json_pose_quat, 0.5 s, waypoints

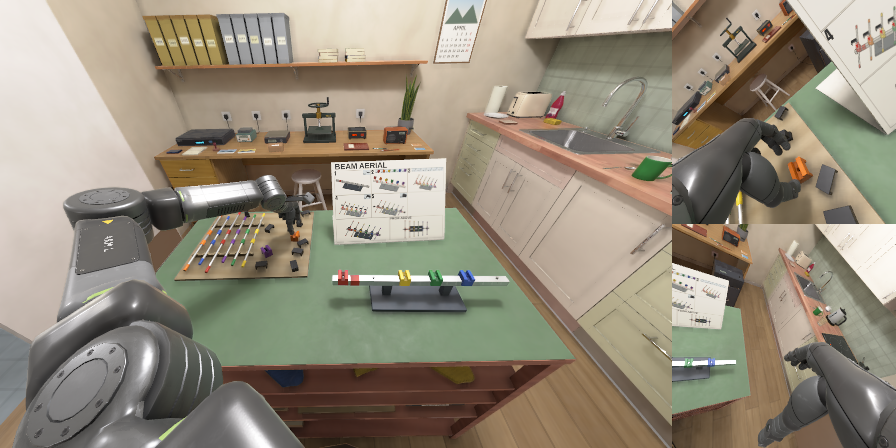R 444 -129 520, 0 0 -100, 100 0 0, 96, tips 15 -12 123, 21 106 124, 4 106 125, -13 107 122, -28 104 102. L 469 568 67, 0 0 -100, -83 -55 0, 44, tips 15 -17 124, 24 -76 125, 6 -76 125, -10 -40 66, -22 -39 60. Base. Head 38 36. Camera 75 56 555, 62 50 -61, 62 -79 -2
{"right": {"position": [0.444, -0.129, 0.520], "rotation": [0.001, 0.707, 0.707, 0.000], "gripper": 0.096, "thumb": [0.015, -0.012, 0.123], "index": [0.021, 0.106, 0.124], "middle": [0.004, 0.106, 0.125], "ring": [-0.013, 0.107, 0.122], "little": [-0.028, 0.104, 0.102]}, "left": {"position": [0.469, 0.568, 0.067], "rotation": [0.000, -0.882, 0.472, -0.001], "gripper": 0.044, "thumb": [0.015, -0.017, 0.124], "index": [0.024, -0.076, 0.125], "middle": [0.006, -0.076, 0.125], "ring": [-0.010, -0.040, 0.066], "little": [-0.022, -0.039, 0.060]}, "base": [0.000, 0.000, 0.000], "head": [0.665, 0.630]}

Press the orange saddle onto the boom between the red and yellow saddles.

{"right": {"position": [0.445, -0.130, 0.519], "rotation": [-0.001, 0.707, 0.707, -0.001]}, "left": {"position": [0.468, 0.566, 0.037], "rotation": [0.000, -0.886, 0.464, -0.002], "index": [0.024, -0.076, 0.126], "middle": [0.007, -0.076, 0.125], "little": [-0.021, -0.039, 0.060]}, "head": [0.657, 0.623]}
